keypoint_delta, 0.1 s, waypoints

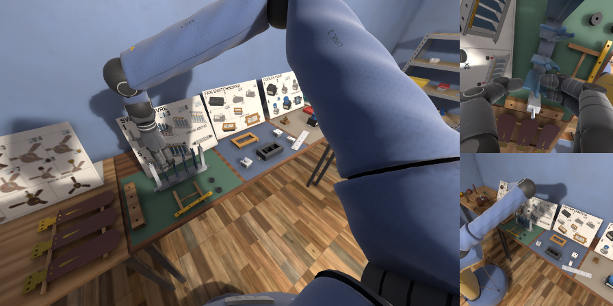R -286 466 458, -1 100 1, 73 2 -68, 33, tips 0 -35 164, 15 14 156, -15 28 160. Base. Camera 589, 0 66 75, 100 0 0

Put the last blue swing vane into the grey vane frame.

R500494500511500490489500510t500512492i500498500m500485495 B500501500
